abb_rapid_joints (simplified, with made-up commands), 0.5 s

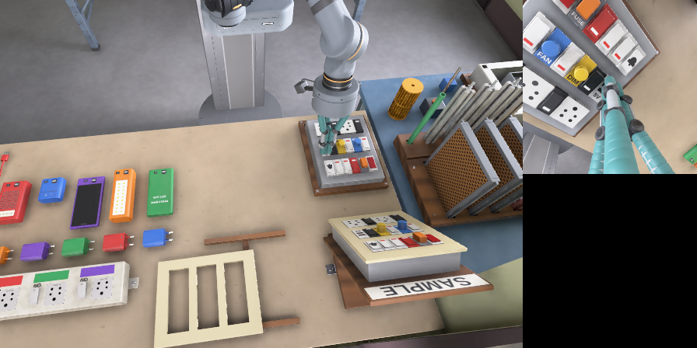R joints 8 -40 38 89 -23 50 -64, 625 198 62, 22 0 -98, 98 0 22, 2. Torso joints 639. Base. Camera 1081 -36 773, -49 7 -87, 13 99 1
MoveAbsJ [7.8,-40.2,37.8,89.4,-22.7,49.5,-63.9], v10, fine, tool0;
g_MoveTo 1.8;
Set_torso [638.8];
Set_base [0.0,0.0,0.0];

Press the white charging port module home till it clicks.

MoveAbsJ [7.6,-40.0,38.4,89.4,-22.9,48.9,-63.4], v10, fine, tool0;
g_MoveTo 0.0;
Set_torso [637.5];
Set_base [0.0,0.2,0.0];
